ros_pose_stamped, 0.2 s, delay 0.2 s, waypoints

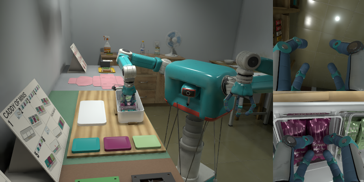R 452 -170 850, -19 -23 -96, -94 -23 24, 30, tips 0 -22 123, 21 0 123, 0 22 123, -21 0 123. L 335 443 989, -1 0 -100, -85 -52 0, 57, tips 0 35 123, 35 0 123, 0 -35 123, -35 0 123. Base. Camera 1208 865 1323, -59 -75 -30, -80 60 5
right_pose: {position: {x: 0.4520, y: -0.1702, z: 0.8501}, orientation: {x: 0.785, y: -0.602, z: -0.004, w: 0.149}}
right_gripper: {position: 0.0302}
right_thumb: {thumb_x: 0.0000, thumb_y: -0.0219, thumb_z: 0.1226}
right_index: {index_x: 0.0212, index_y: 0.0000, index_z: 0.1229}
right_middle: {middle_x: 0.0000, middle_y: 0.0217, middle_z: 0.1232}
right_ring: {ring_x: -0.0214, ring_y: 0.0000, ring_z: 0.1231}
left_pose: {position: {x: 0.3348, y: 0.4434, z: 0.9894}, orientation: {x: 0.872, y: -0.489, z: -0.002, w: 0.002}}
left_gripper: {position: 0.0566}
left_thumb: {thumb_x: 0.0000, thumb_y: 0.0349, thumb_z: 0.1231}
left_index: {index_x: 0.0350, index_y: 0.0000, index_z: 0.1230}
left_middle: {middle_x: 0.0000, middle_y: -0.0351, middle_z: 0.1229}
left_ring: {ring_x: -0.0353, ring_y: 0.0000, ring_z: 0.1234}
base: {forward: 0.0000, left: 0.0000, turn_left: 0.000}

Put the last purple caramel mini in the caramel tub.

right_pose: {position: {x: 0.4494, y: -0.1741, z: 0.8501}, orientation: {x: 0.785, y: -0.602, z: -0.007, w: 0.146}}
right_gripper: {position: 0.0303}
right_thumb: {thumb_x: 0.0000, thumb_y: -0.0221, thumb_z: 0.1226}
right_index: {index_x: 0.0215, index_y: 0.0000, index_z: 0.1230}
right_middle: {middle_x: 0.0000, middle_y: 0.0218, middle_z: 0.1227}
right_ring: {ring_x: -0.0213, ring_y: 0.0000, ring_z: 0.1229}
left_pose: {position: {x: 0.3349, y: 0.4432, z: 0.9895}, orientation: {x: 0.871, y: -0.491, z: -0.001, w: -0.001}}
left_gripper: {position: 0.0565}
left_thumb: {thumb_x: 0.0000, thumb_y: 0.0344, thumb_z: 0.1231}
left_index: {index_x: 0.0351, index_y: 0.0000, index_z: 0.1230}
left_middle: {middle_x: 0.0000, middle_y: -0.0355, middle_z: 0.1237}
left_ring: {ring_x: -0.0349, ring_y: 0.0000, ring_z: 0.1233}
base: {forward: -0.0003, left: 0.0000, turn_left: 0.000}
